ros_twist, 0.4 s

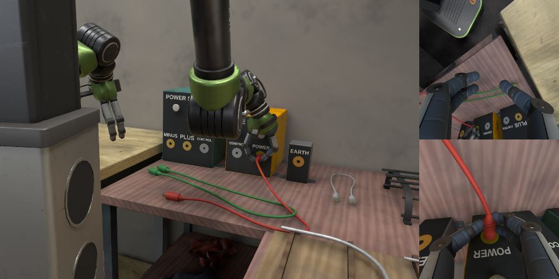R 597 -380 927, 25 1 -97, 27 96 8, 11, tips 0 -15 143, 12 12 146, -12 15 145. L 421 22 1025, 11 -18 -98, 86 51 0, 33, tips 0 26 145, 12 -24 147, -12 -24 147. Base. Camera -424 -261 1219, 97 4 -23, 5 -100 4

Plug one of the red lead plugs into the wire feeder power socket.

right_twist: {linear: {x: -0.030, y: 0.010, z: -0.004}, angular: {x: 0.00, y: 0.00, z: 0.00}}
right_gripper: {position: 0.000}
right_thumb: {thumb_x: 0.000, thumb_y: 0.000, thumb_z: 0.000}
right_index: {index_x: 0.000, index_y: 0.000, index_z: 0.000}
right_middle: {middle_x: 0.000, middle_y: 0.000, middle_z: 0.000}
left_twist: {linear: {x: 0.005, y: -0.002, z: -0.002}, angular: {x: 0.00, y: 0.00, z: 0.00}}
left_gripper: {position: 0.033}
left_thumb: {thumb_x: 0.000, thumb_y: 0.000, thumb_z: 0.000}
left_index: {index_x: 0.000, index_y: 0.000, index_z: 0.000}
left_middle: {middle_x: 0.000, middle_y: 0.000, middle_z: 0.000}
cmd_vel: {linear: {x: 0.001, y: -0.001}, angular: {z: 0.001}}
